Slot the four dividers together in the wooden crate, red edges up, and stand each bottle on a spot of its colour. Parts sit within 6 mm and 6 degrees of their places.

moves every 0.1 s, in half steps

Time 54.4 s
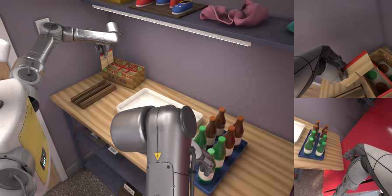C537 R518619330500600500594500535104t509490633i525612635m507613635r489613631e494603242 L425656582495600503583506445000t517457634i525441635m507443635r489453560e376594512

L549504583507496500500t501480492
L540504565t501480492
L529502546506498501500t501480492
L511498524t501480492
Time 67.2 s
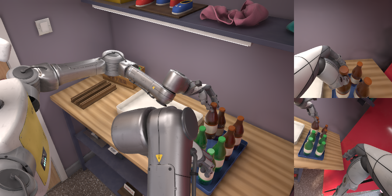C537 R519619330500600500594500535104t509490633i525612635m507613635r489613631e494603241 L569648430553579467445502417019t515469634i526435635m507431635r489453560e455615478

L448422565500484500500t501476491e468456541
L434450581500480500500t501476491i498510496e456470549
L426472590498478501500t501476492m499513494e449484552
L425490593499478503500t501476492e439496552
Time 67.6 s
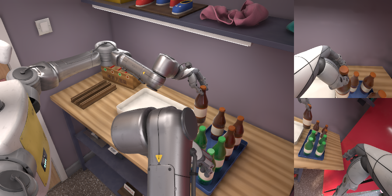C537 R518619330500600500594500535104t509490633i525612635m507613635r489613631e494604242 L556635446557578475457502410019t515468634i526435635m507431635r489453560e446609489

L426494594501478502500t501476492e441494548
L425498595501476502500t501476492e437494546
L424500594499476503500t501476492e435496542
L425498593498476501500t501476492e431490540
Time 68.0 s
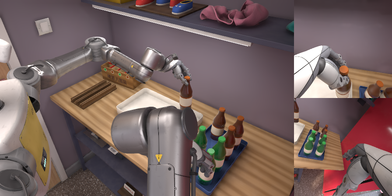C537 R518619330500600500594500535104t509490633i525612635m507613635r489613631e494603241 L544634463559579483470502405019t515469634i526435635m507432635r489453560e432608499

L425498593500476500500t501476492
L424498594501476502500t501476492
L426496594501476502500t501476492
L426498594499476503500t501476492e432486528
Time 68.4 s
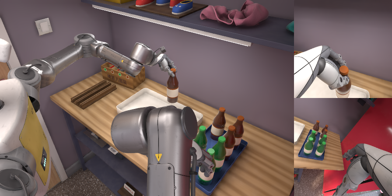C537 R518619330500600500594500535104t509490633i525612635m507613635r489613631e494603241 L527635485561579494488502401019t515469634i526435635m507432635r489453560e417606506

L427496591500476500500t501476492e431482523
L426494590500476500500t501476492e431482520
Re503506505 L426498590501476502500t500476492e435482515
L427496591501476502500t500476492e439480510
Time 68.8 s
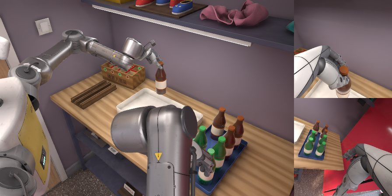C537 R518619330500600500594500535104t509490633i525612635m507613635r489613631e494603241 L513635505561579504505501400019t515469634i526435635m507432635r489453560e401602510

L429496590499476503500t500476492e436482510
L429490590500476500500t500476492e443480505
L431496584500478500500t500476492e445482504
L454494553500486500500t500476492
